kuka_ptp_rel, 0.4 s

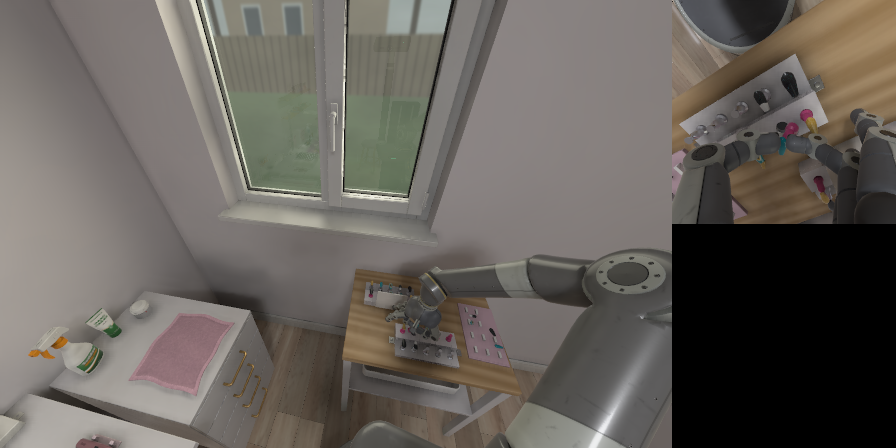R joints 33 48 47 120 -70 44 -25, 515 57 64, 1 2 -100, 38 93 2, 5, tips 0 -16 155, 30 95 176, 0 12 156, -30 101 174. Torso joints 769. Base. Camera 20 186 891, 74 28 -62, 35 -94 0

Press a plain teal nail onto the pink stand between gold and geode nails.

PTP_REL {A1 2.73, A2 1.03, A3 3.53, A4 0.06, A5 -2.03, A6 3.36, A7 -24.77}
GRIP(0.0)
SET_middle({middle_x 0.0, middle_y -1.1, middle_z -0.4})
SET_base({forward 0.0, left 0.0, turn_left 0.05})
